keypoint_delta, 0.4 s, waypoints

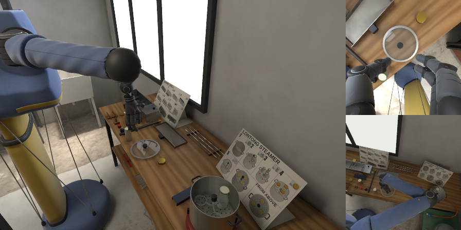R -243 696 1042, 10 99 1, -21 3 -98, 60, tips 0 -42 177, 15 41 178, -15 40 178. Base. Camera 916, -1 51 86, 100 1 0

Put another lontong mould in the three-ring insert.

R428523606485504500468499495t500500500i500500500m500500500 B500500500
